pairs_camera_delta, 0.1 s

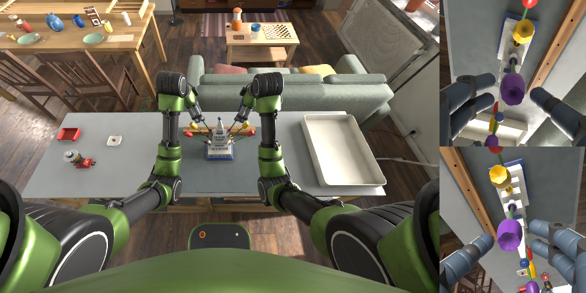R 87 -141 740, -32 47 82, -15 83 -53, 37, tips 0 -28 145, 12 25 147, -12 26 147. L -89 -141 742, 32 48 81, -17 -82 55, 36, tips 0 27 145, 12 -26 147, -12 -26 147. Base. Head 0 60. Camera 1734, 0 -49 -87

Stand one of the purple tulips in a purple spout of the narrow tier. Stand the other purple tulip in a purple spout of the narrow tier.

R: position x=+18 y=-12 z=-21 rotation rx=+0.1 ry=+0.0 rz=+0.0 grip=+33 thumb thumb_x=+0 thumb_y=-15 thumb_z=+0 index index_x=+0 index_y=+17 index_z=+0 middle middle_x=+0 middle_y=+18 middle_z=+0 | L: position x=-18 y=-11 z=-21 grip=+33 thumb thumb_x=+0 thumb_y=+17 thumb_z=+0 index index_x=+0 index_y=-17 index_z=+0 middle middle_x=+0 middle_y=-16 middle_z=+0 | base forward=+0 left=+0 turn_left=+0.0
